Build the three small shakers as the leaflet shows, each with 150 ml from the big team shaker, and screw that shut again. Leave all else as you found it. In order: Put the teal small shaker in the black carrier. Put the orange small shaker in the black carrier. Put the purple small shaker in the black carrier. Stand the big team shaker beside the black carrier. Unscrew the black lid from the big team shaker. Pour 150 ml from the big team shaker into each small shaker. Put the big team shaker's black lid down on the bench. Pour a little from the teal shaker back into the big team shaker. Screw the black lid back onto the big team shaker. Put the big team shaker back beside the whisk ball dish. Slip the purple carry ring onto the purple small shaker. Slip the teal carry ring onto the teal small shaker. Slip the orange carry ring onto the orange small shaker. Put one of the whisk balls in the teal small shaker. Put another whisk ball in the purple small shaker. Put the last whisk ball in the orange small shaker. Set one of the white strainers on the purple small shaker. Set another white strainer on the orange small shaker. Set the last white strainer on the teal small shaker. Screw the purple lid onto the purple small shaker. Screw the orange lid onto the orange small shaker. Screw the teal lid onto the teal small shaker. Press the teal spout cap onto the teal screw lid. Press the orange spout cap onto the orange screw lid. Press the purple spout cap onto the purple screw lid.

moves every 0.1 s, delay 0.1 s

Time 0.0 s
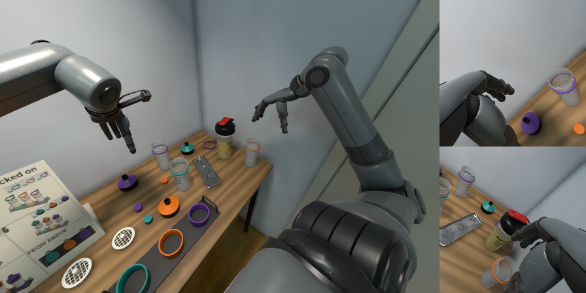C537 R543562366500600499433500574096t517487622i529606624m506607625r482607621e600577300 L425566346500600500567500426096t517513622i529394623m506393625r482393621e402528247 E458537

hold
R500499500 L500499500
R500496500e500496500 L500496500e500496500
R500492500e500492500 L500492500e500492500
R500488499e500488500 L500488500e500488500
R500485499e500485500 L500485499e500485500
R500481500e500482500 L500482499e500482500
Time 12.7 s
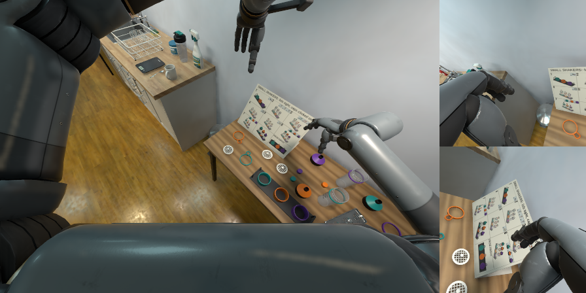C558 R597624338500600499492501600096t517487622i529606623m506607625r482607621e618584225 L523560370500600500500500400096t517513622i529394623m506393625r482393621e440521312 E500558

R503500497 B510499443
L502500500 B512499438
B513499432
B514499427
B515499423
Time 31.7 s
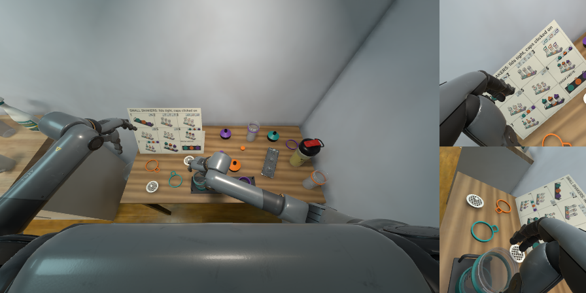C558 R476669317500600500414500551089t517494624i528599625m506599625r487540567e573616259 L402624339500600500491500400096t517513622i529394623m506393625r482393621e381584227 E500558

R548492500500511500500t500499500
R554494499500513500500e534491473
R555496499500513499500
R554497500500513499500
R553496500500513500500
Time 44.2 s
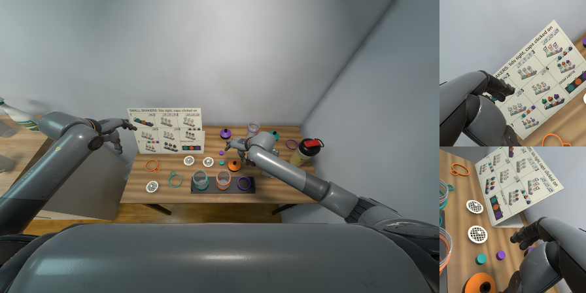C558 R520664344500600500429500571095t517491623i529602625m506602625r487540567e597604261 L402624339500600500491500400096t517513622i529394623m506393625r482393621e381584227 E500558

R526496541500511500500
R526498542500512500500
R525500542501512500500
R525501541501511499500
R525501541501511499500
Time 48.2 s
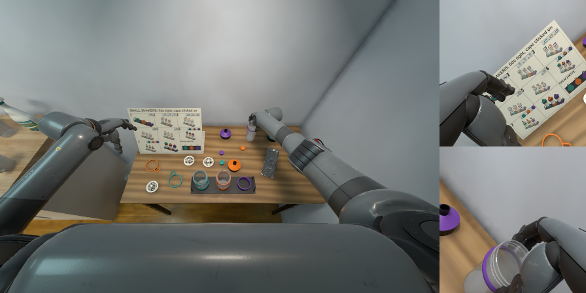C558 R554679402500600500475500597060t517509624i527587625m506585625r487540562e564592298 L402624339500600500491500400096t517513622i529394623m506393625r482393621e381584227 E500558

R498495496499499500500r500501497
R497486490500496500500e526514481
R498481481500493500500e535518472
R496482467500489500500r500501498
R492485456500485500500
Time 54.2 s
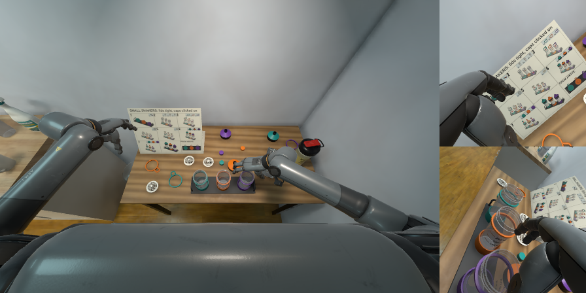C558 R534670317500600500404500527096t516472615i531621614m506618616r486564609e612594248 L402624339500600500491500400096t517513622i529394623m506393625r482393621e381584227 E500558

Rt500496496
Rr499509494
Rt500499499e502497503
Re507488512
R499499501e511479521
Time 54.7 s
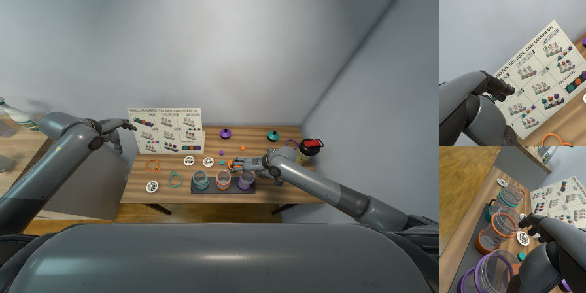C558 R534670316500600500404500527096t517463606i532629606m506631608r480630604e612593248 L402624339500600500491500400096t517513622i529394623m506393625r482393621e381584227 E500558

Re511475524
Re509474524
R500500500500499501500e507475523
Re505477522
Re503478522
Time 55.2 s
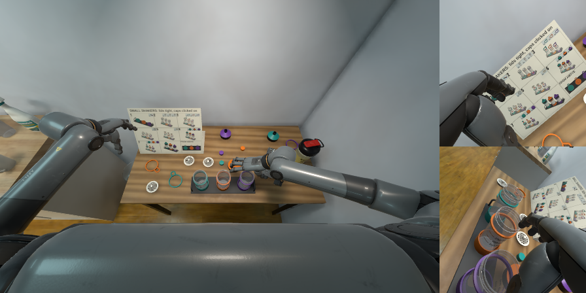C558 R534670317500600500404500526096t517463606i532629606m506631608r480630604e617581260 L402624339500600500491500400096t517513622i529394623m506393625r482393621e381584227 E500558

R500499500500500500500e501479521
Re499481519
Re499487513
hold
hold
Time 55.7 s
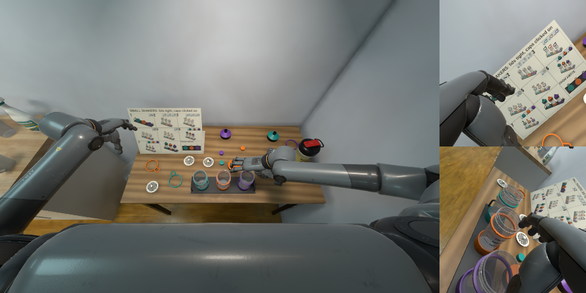C558 R534669317500600500404500527096t517463606i532629606m506631608r480630604e617570270 L402624339500600500491500400096t517513622i529394623m506393625r482393621e381584227 E500558

hold
hold
R511493505500504500500t500503502i500498503m500497503r500498503
R523486510500509500500t500505503i499495504m500495504r500496504
R534484514500514500500t500505503i499495504m500495504r501495504
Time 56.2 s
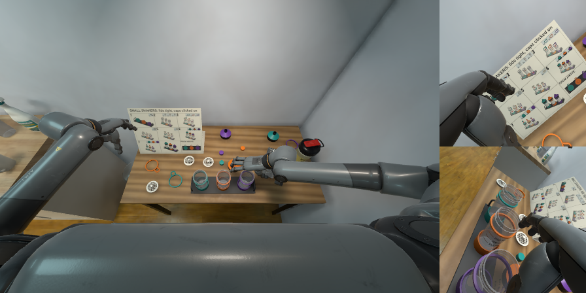C558 R536668317500600500404500529096t517463606i532629607m506630608r480630604e618569270 L402624339500600500491500400096t517513622i529394623m506393625r482393621e381584227 E500558

R541484516500517500500t500504505i499494504m500495504r501494505
R545485518500517500500t500504505i500496503m500495504r501495504
R545485519500517500500i500497503
R544486520500518500500i500501500m500499500
R543487519500518500500t499505503i500499501m500499500r500499501
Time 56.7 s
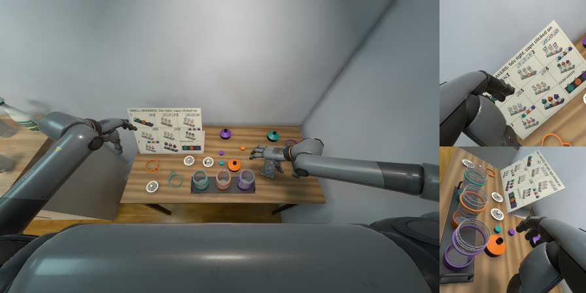C558 R557659327500600500417500556096t517471614i531622613m506622615r480622611e624558261 L402624339500600500491500400096t517513622i529394623m506393625r482393621e381584227 E500558

R543488518500517500500t500501501i500499500m500501500
R544489518500517500500t500502501i500497502m500499501
R544490519500517499500t500497498i500499501
R544492519500517499500t499500500i500501500m500499500
R544493519500517500500t500506503i500498501m500498501
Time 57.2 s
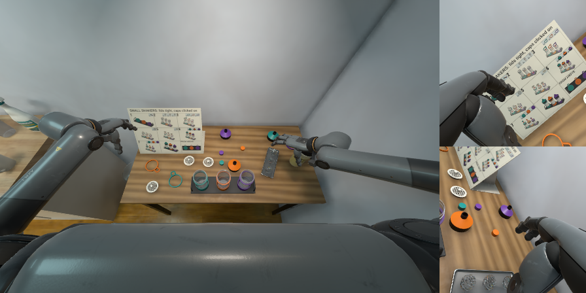C558 R581653337500600500440500580096t517473615i531620614m506622615r481621612e626550255 L402624339500600500491500400096t517513622i529394623m506393625r482393621e381584227 E500558

R544494519501518500500t500499500i500499500m500500501
R543495519501518500500m500501500
R544495518500517500500t500496498i500501500m500501500
R544495519500517499500
R542497518500517499500
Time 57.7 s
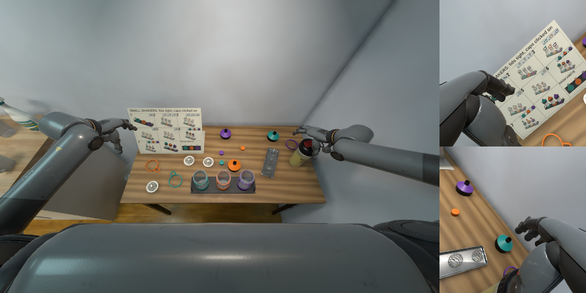C558 R605650347499600500470500595096t517474616i531620614m506622616r481621612e626549254 L402624339500600500491500400096t517513622i529394623m506393625r482393621e381584227 E500558

R534501514500514500500
R524504511500509499500
R512504506500505499500
hold
hold
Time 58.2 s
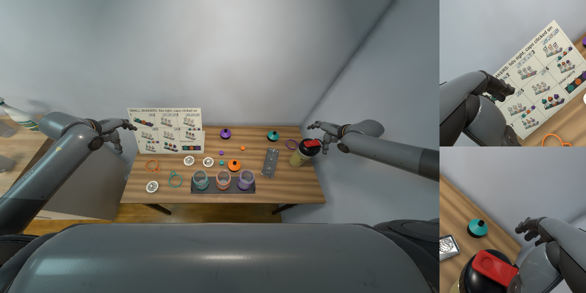C558 R621651354500600499492501600096t517472615i531620615m506622616r481621612e626553255 L402624339500600500491500400096t517513622i529394623m506393625r482393621e381584227 E500558

hold
hold
R499513503
R498525506
R498531505
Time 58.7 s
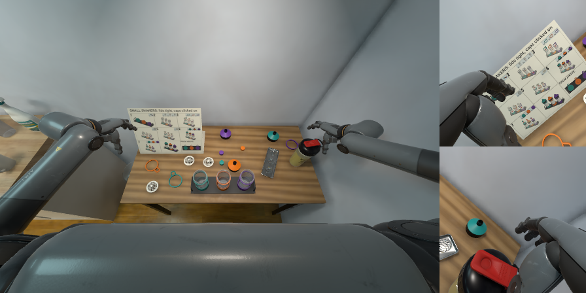C558 R621654355500600499492501600096t517472615i531620615m506622616r481621612e625558258 L402624339500600500491500400096t517513622i529394623m506393625r482393621e381584227 E500558

R499531502
R500527499
R501520499
R500510499
R500503500
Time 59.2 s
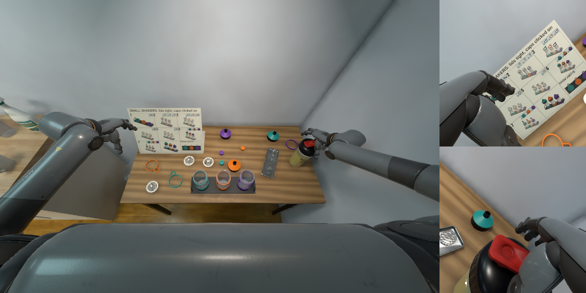C558 R621667356500600500492500600096t516472615i531620615m506622616r481621612e622567260 L402624339500600500491500400096t517513622i529394623m506393625r482393621e381584227 E500558

hold
hold
R500500500t500499499i500497502m500497502r500497502
Ri499491506m500491506r501491506
Ri499488508m500487508r501488508
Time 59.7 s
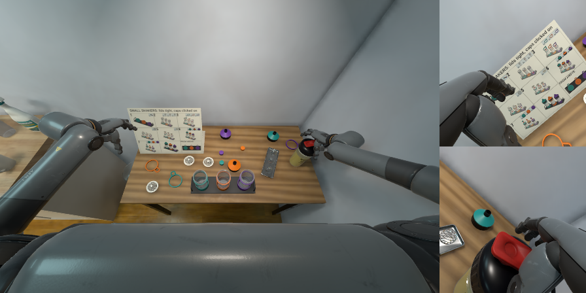C558 R621668356500600500492500600096t517471614i531620615m506621616r481621613e622568260 L402624339500600500491500400096t517513622i529394623m506393625r482393621e381584227 E500558

Ri499487507m500487506r501488507
Ri499486505m500487503r501487503
Ri499487502m500488501r501487501
Ri499492501m500489500r501488500
Ri499491500m500487500r501488500
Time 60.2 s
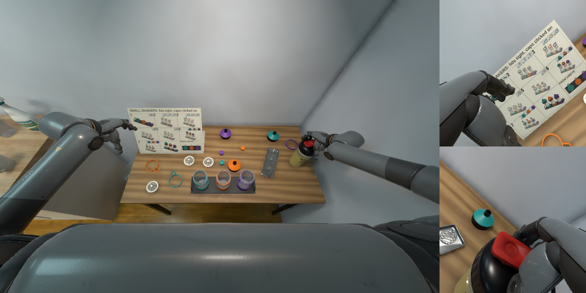C558 R621668356500600500492500600096t516470614i528599625m506601624r483601621e622568260 L402624339500600500491500400096t517513622i529394623m506393625r482393621e381584227 E500558

Ri499493500m500493500r501494500
Rt500506503i500497500m500501500
Rt500507504i500499501
Rt500511506i500496501m500500501r500498500
Rt500509505
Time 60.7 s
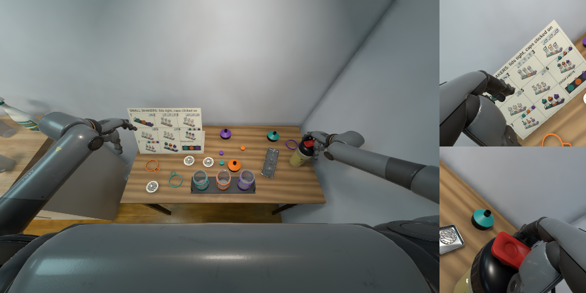C558 R621668356500600500492500600096t516471614i528594625m506594624r483591621e622568260 L402624339500600500491500400096t517513622i529394623m506393625r482393621e381584227 E500558

Ri500493500m500498500
Rt500506503i499492501m500498500
Rt500507503
R500501500t500508504m500498500
Ri500492500m500498500
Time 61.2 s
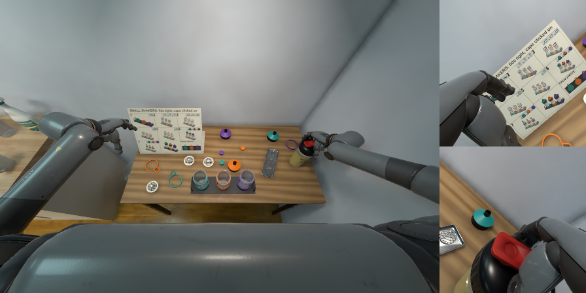C558 R621668356500600500492500600096t517476617i528592625m506592625r484589621e622568260 L402624339500600500491500400096t517513622i529394623m506393625r482393621e381584227 E500558

Rt499507502i499490500m500497499r500499500
Rt500509503m500496500
Ri499488501
Rt499506502i499487501m500495500
hold
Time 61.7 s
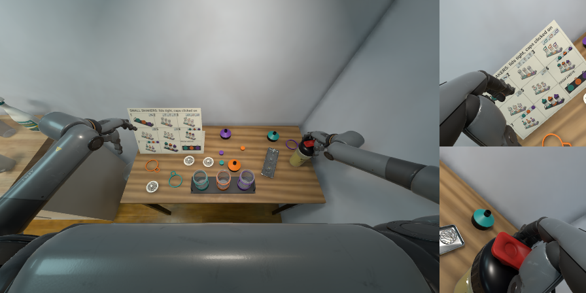C558 R621668356500600500492501600095t517481619i528593625m506592625r484588621e622568260 L402624339500600500491500400096t517513622i529394623m506393625r482393621e381584227 E500558

Rt499507503i499486501m500494500
Rt499505502i499489501m500496500
Rt500502501i500496500m500499500
Rt500501500i500499500m500501500r500501500
Rt500499499i500501500r500502500
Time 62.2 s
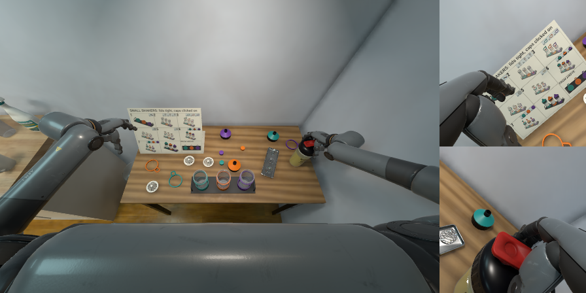C558 R621668356500600500492500600096t516480619i528594625m506593625r484588621e622568260 L402624339500600500491500400096t517513622i529394623m506393625r482393621e381584227 E500558

Rt500499498i500501500m500501500r500503500
Rt500498498i500502500m500502500r500503500
Rt500494497i501506500m500507500r499507500
Rt500490495i502517495m500518497r499514500
Rt500491493i502517493m500520494r498519496
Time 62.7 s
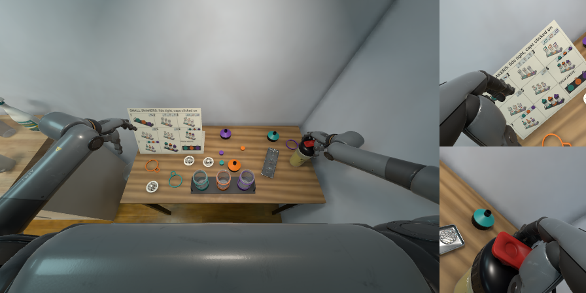C558 R620668356500600500492500600096t516478617i528598625m506596625r483593621e622568260 L402624339500600500491500400096t517513622i529394623m506393625r482393621e381584227 E500558

Rt501492492r498517495
Rt500493494r499512495
Rt499491497i500502499
Rt499493498
R497499498t499497498
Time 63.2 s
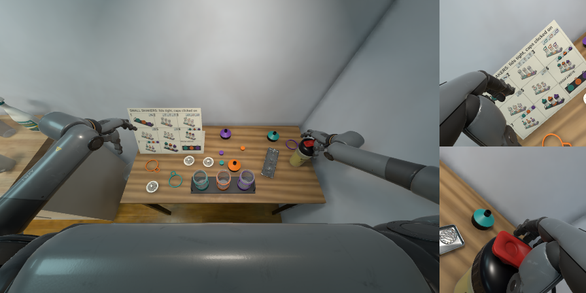C558 R621668356500600500492500600096t518474616i530615618m506616619r481616616e622568260 L402624339500600500491500400096t517513622i529394623m506393625r482393621e381584227 E500558

R496497497t499499499
R497497498t500499500
Rt500502501
Rt500504502
Rt500503500
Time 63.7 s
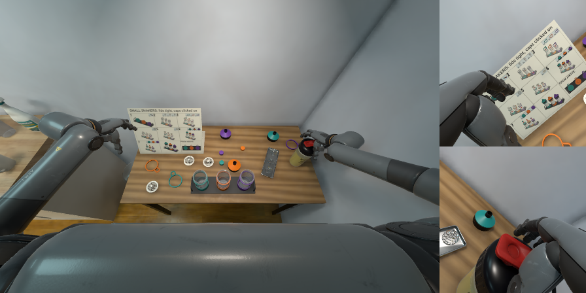C558 R619667355500600500492500600096t517473616i530615618m506616619r481616615e623567258 L402624339500600500491500400096t517513622i529394623m506393625r482393621e381584227 E500558

Rt500505501
Rt500503501
Rt500502501i500498501m500498502r500498502
Rt500507504i499493505m500492505r501492505
Rt500511506i499490506m500488505r501488505
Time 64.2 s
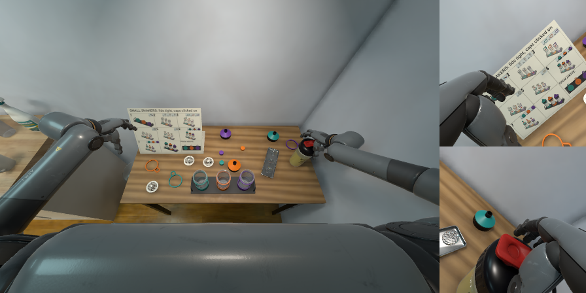C558 R619667355500600500492500600096t517478617i530615618m506616619r481616616e623567258 L402624339500600500491500400096t517513622i529394623m506393625r482393621e381584227 E500558

Rt500509504i499488505m500487503r501487503
Rt500493497i499486503m500489502r501489501
Rt500488494i500499500m500489500r501489500
Ri501505499m500487501r501487500
Rt500495497i500502500m500501500r500495500
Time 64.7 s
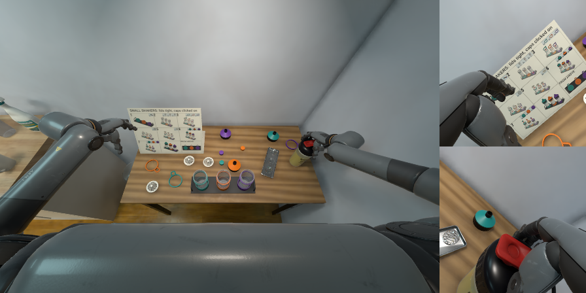C558 R619667355500600500492500600096t517477618i528600624m506599625r483598621e623567258 L402624339500600500491500400096t517513622i529394623m506393625r482393621e381584227 E500558

Rt500513506i499485503m500499501
Rt500529510i498474503m500494500
Rt500540510i498472501m500487499
Rm500486499
hold
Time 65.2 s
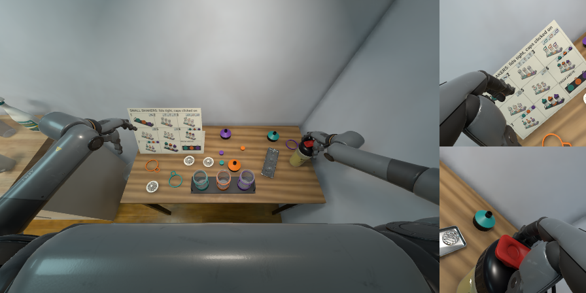C558 R619667355500600499492501600096t516479618i528595625m506596625r483593621e623567258 L402624339500600500491500400096t517513622i529394623m506393625r482393621e381584227 E500558

Ri498477501m500485499
Rt502531506
hold
hold
Lt500501500i500498500
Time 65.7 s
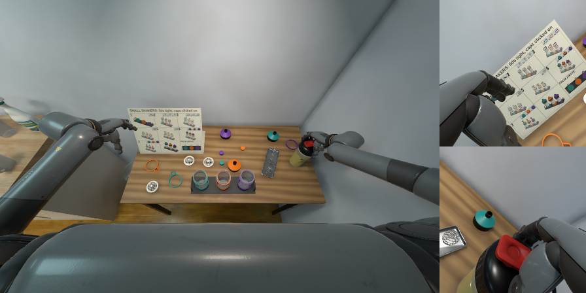C558 R619667355500600500492500600095t515484620i528595625m506596625r483593621e623567258 L402624339500600500491500400096t517513622i529394623m506393625r482393621e381584227 E500558

Lt500507497i501492496m500496498r500498499
Lt500515492i502486492m500487492r499492495
Rt502530506i498476501 Lt500519488i502481487m500484489r498485491
Lt500516489i502481485m500485489r498484489
Lt500510492m500491493r498485488
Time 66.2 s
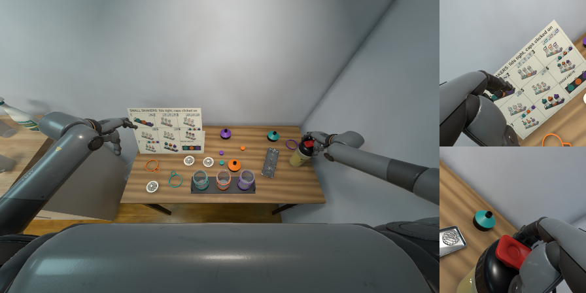C558 R619667355500600500492500600095t515484620i528595625m506596625r483593621e623567258 L402624339500600500491500400096t517527615i530382618m506382618r481385616e381584227 E500558

Rt503529506 Lt500505495m500492493
Lr499494495
hold
Lr500499499e497494499
Le491483500
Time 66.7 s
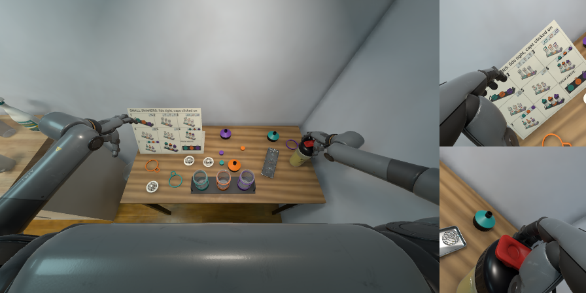C558 R619667355500600500492500600095t516484620i528595625m506596625r483593621e623567258 L402624339500600500491500400096t517536606i532370607m506370607r480369604e381584227 E500558

Rt502528506m499486500 Le488476501
Le488473501
Le491479501
hold
Rt502527506m499486500
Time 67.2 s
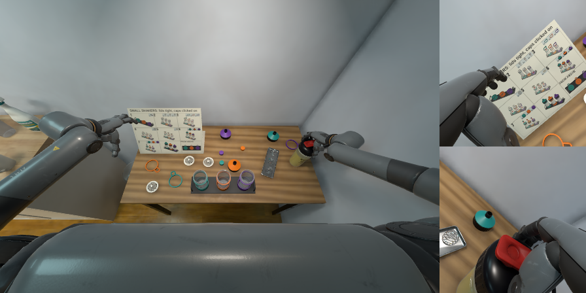C558 R619667355500600500492500600095t516483620i528594626m506596625r483593621e623567258 L402624339500600500491500400096t517536607i532370606m506369607r479369604e376572227 E500558

hold
hold
R497490495 L504502496501504503500t500496503i499505504m500504504r500504504
R494481489 L508504492501509505500t500495504i499505505m500505505r501505505
R486479480501499500500 L512504487501513506500t500495504i499505504r501505504
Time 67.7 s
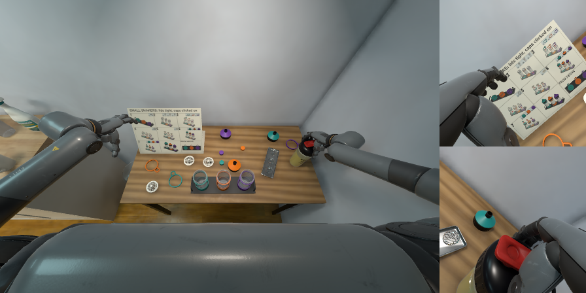C558 R619666354500600499492501600095t516483620i528594626m506595626r483593621e623566256 L403624338498600500488500401096t517536607i532371607m506370608r480370605e376572226 E500558

R479482469t501526506i499477500m499487499 L513505484501516507500t500496505i499505504m500505504r501506504
R475487463500498500500 L512506483502517508500t500496505i499505504m500505504r501505504
R473491465 L511507484502516508500t500496503i500502501m500501500
R473494466500498501500 L511508485502516508500t500490505i500507503m500504501
R472495467 L511508486503517507500t500499500i500501500m500499500
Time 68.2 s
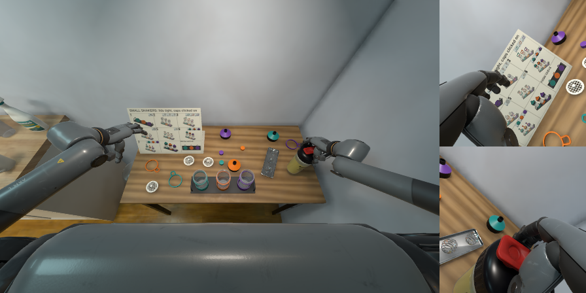C558 R608659339501600500490500600095t517482620i528593626m506595626r483593621e627561242 L409627331485599505461499408096t517528614i531379614m506377614r480378612e375567223 E500558

R471495467499498500500 L511508485504517507500t500496502i500504502m500502501
R470495467e499496480 L511508484504516507500t499490505i500506503m500504502
R469494468500499500500t500525506i499478501m499487500e498498481 L509508483504516506500t499485507i500508504m500506502
R468494469500498501500e497500481 L508509483505517506500t500489505i500506503m500503502
R468494471e497500482 L507509483506517506500t501510495i500497500m500502503r501505503
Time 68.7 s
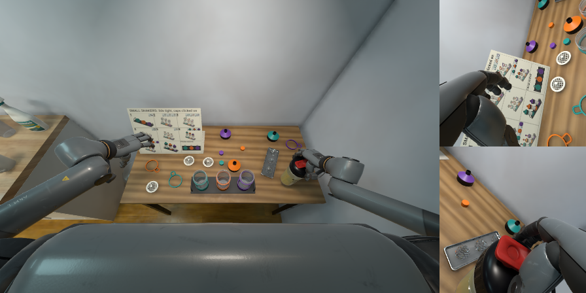C558 R592657321500600500488500599095t516482620i528593626m506595626r483593621e626560228 L415632323475595519434498425096t516515621i530387618m506382616r481379612e375563218 E500558

R467494472500498500500i499477500m499487499e496502485 L508509483506516505500t501516492i501491496m500496499r500500499
R466494473e495505486 L507510484506516505500t500514493r500499499
R465495473499498500500e495507486 L506510484506517505500
R464495475e495509489 L505510483506517504500i500498499
R463494476500498500500e493512489 L504511483507516504500
